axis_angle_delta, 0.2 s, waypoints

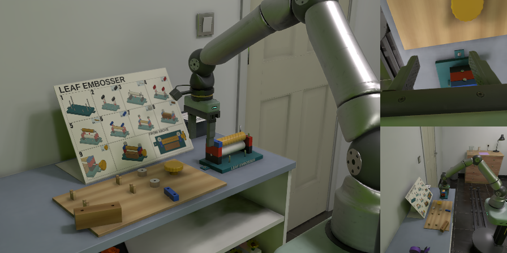R 603 -70 121, 0 0 -100, 100 -7 0, 73. Base. Camera -312 778 576, 71 -63 -32, -66 -75 0

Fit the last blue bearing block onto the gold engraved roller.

position: -2.2 5.9 -0.9; rotation: -0.01 -0.03 -1.00 2.7; gripper: 7.3
base: 0.0 0.0 0.0
